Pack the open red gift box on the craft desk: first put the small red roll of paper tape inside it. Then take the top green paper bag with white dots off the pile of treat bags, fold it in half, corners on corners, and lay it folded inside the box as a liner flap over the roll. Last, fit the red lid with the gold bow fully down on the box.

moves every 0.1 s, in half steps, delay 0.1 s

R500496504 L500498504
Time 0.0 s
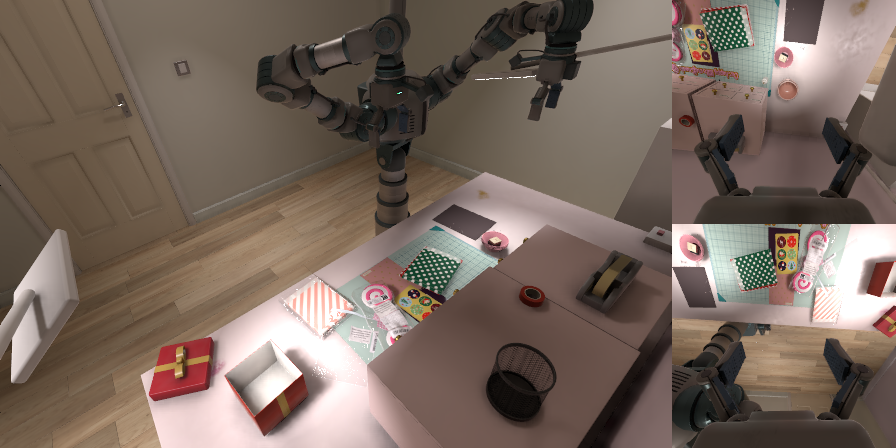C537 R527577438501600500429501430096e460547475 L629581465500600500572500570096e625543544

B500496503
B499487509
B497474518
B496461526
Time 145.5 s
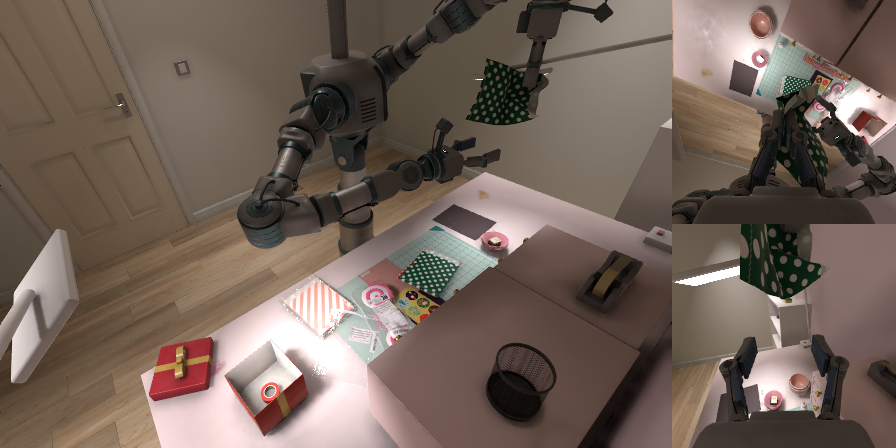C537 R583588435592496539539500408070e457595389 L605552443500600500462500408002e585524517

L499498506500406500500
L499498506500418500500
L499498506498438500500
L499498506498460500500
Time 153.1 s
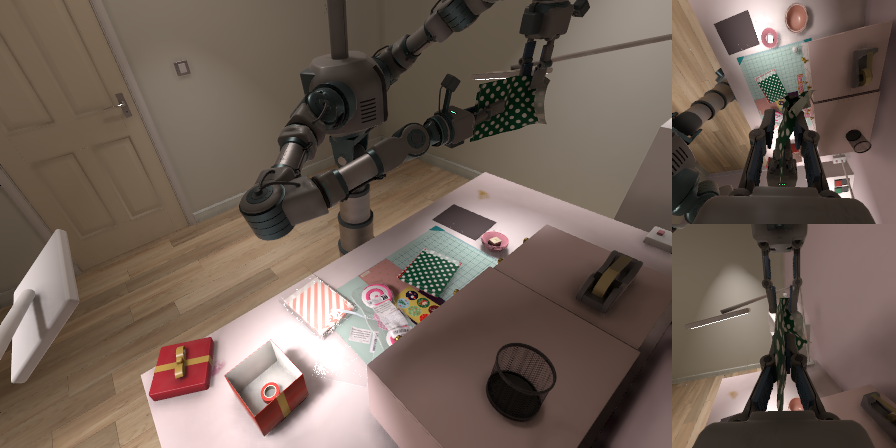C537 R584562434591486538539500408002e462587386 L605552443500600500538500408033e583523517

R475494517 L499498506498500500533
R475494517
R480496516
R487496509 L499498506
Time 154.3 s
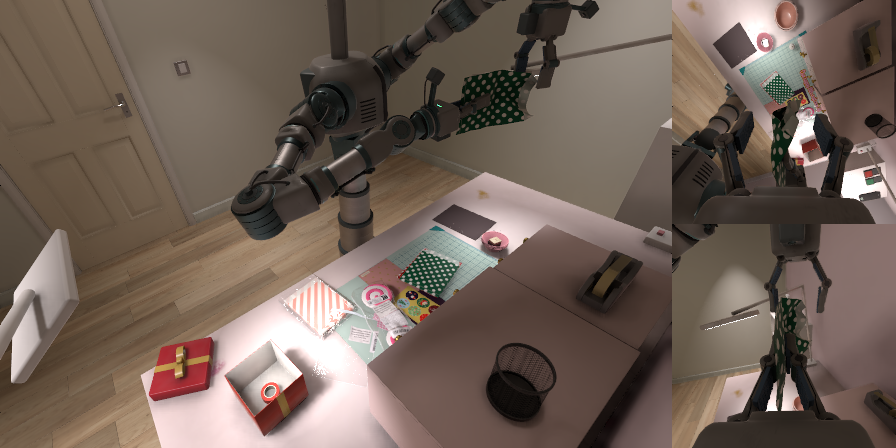C537 R578559438591486538539499408002e458587387 L605552443500600500511500401076e584523517

R498456508e502470492 L499498506500518500495
R499464506
R499474504 L497498505
hold
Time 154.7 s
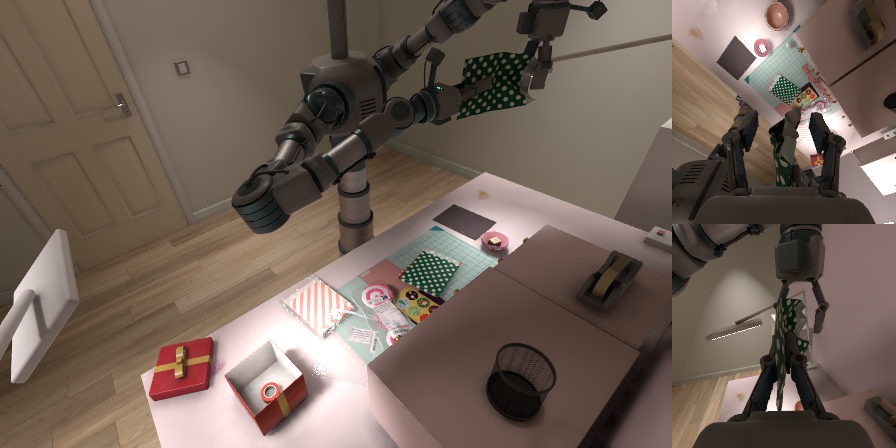C537 R577550439591486538539500408002e459582386 L605552443500600500493500400066e584524517

R499494504
hold
hold
R507498506 L499498506498500500492
R515498506 L499498506498500500480
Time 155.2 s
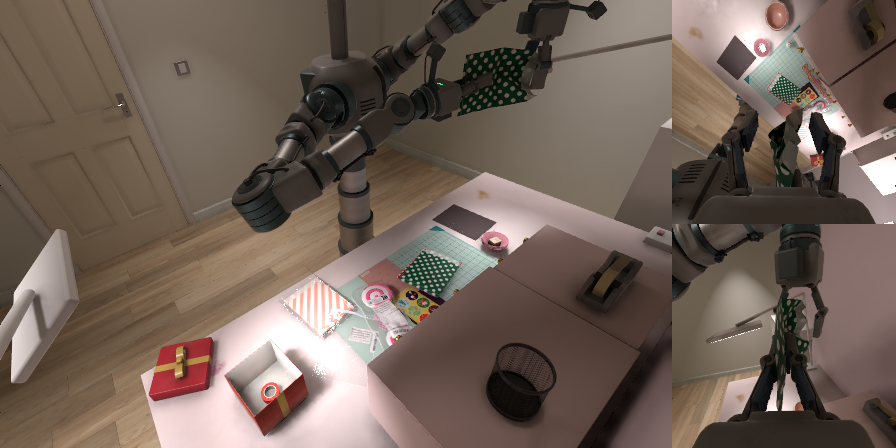C537 R577549439591486538539500408002e460582386 L605552443500600500493500400066e584524517

R515496506
R511496505 L499498504500500500480
R505494505
R499492504 L497498505500500500490
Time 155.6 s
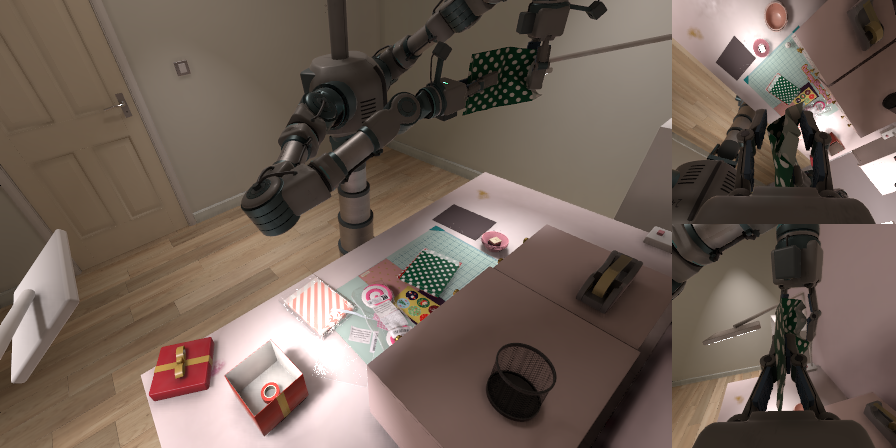C537 R580549439591486538539500408002e464584385 L605552443500600500493500400038e585523517

R497492503 L497498505500500500490
R500492502 L497498505500500500490
R500492502 L499498506500500500490
R500492502 L499498506
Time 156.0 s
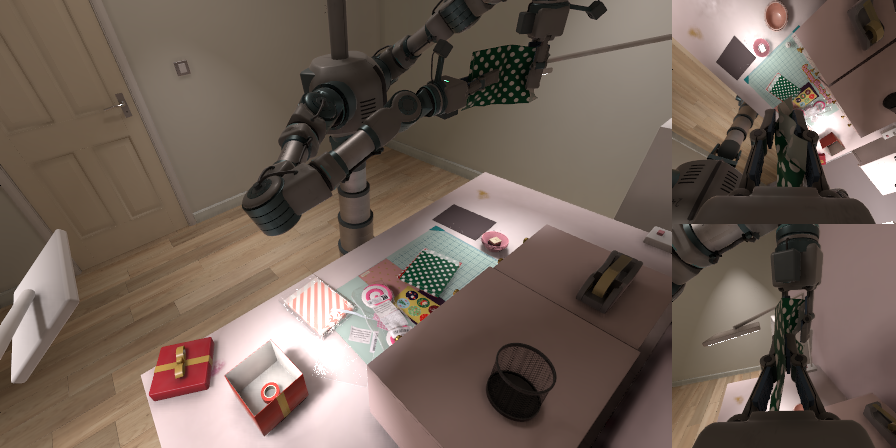C537 R580547439591486538539500408002e465583385 L605552443500600500493500400019e584524517

hold
hold
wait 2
R494496507 L499498506500500500493
R491494510 L499498506500500500493
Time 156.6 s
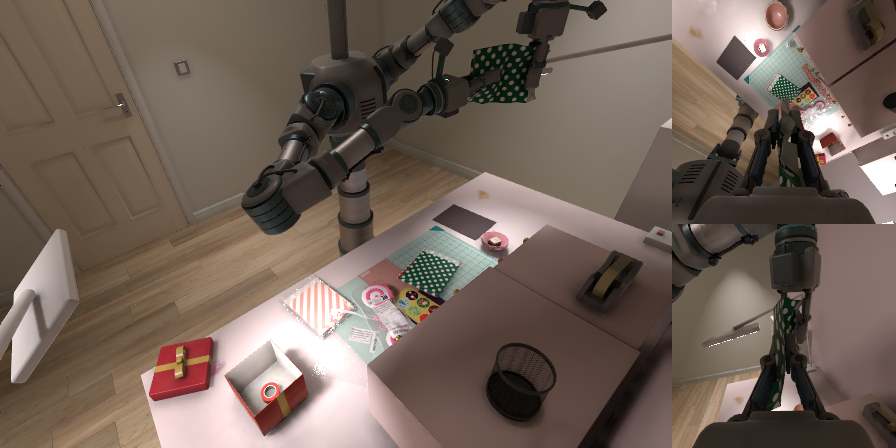C537 R581547438591486538539500408002e464583385 L605552443500600500493500400014e584524517

R493496511500498500500 L497498505500500500494
R496496509500496500500
R494498509500496500500 L499498506498502500495
R493498513500494500500
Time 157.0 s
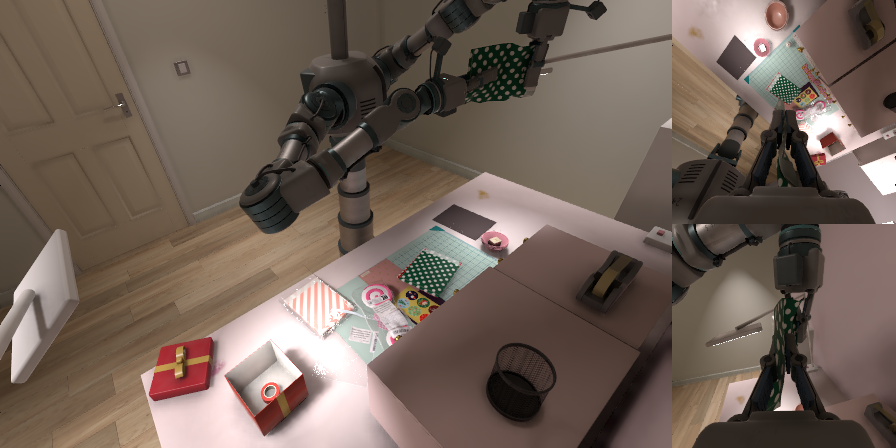C537 R579547439591486540540500408002e463582385 L605552443500600500493500400002e584524517

R492498515500494500500 L499498506500504500500
R492496515500494500500
hold
hold
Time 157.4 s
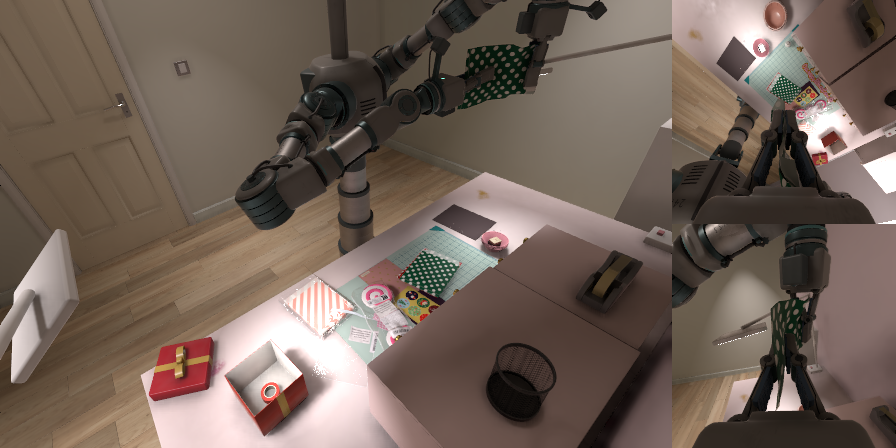C537 R578547441589486543544500410002e462579385 L604552443500600500490500400002e584524517

hold
hold
R500498516 L501498506500512498500
R503498523500498500500 L501498506500522498500
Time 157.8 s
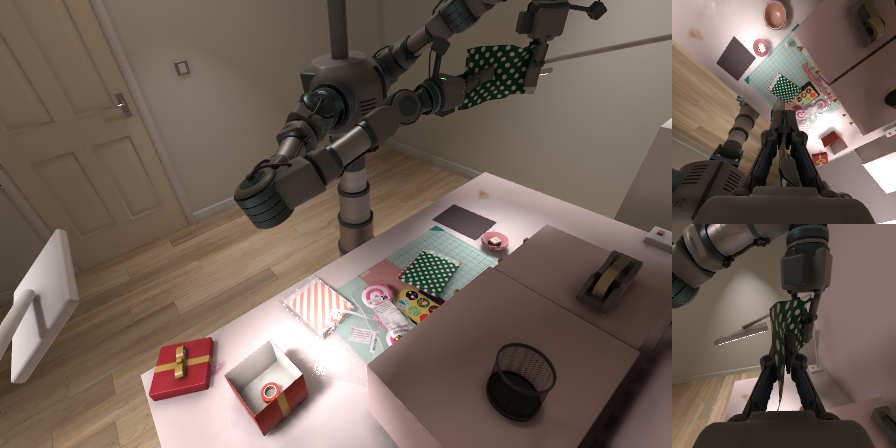C537 R578546441589486544544500410002e462579385 L604552443500600500489500401002e584524517

R506498526500496500500 L501498506500530500500
R508498529500494500500 L501498506500534500500
R508498529 L499498506498534500500
R506496526498496500500 L497498505498532500500
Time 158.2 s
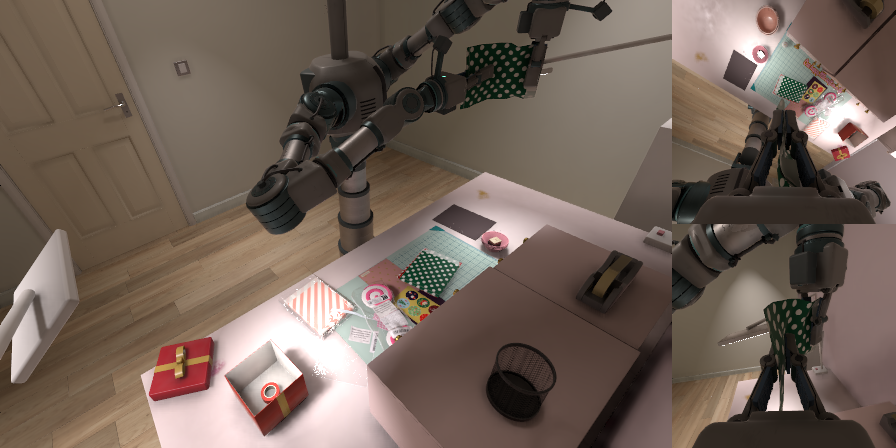C537 R580547445588486546547500412002e467582384 L605552443500600500467500406002e585524517

R504496519 L497498505500520500500
R499498512500498500500
L497500503500502500500
hold
